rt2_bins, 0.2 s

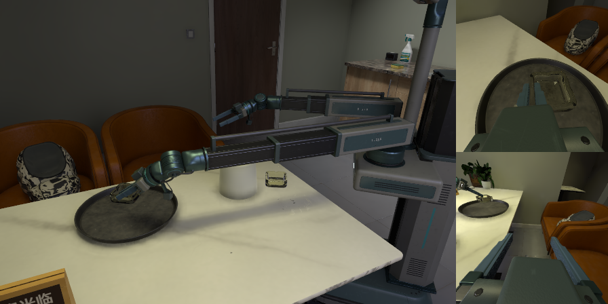R 785 59 164, 70 64 -31, 68 -74 0, 80. L 885 691 98, 81 9 -58, 17 -98 9, 10. Camera 232 1427 666, 32 -86 -41, -94 -34 -1

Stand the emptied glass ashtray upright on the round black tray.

0 128 129 112 129 127 128 0 127 128 113 127 127 128 255
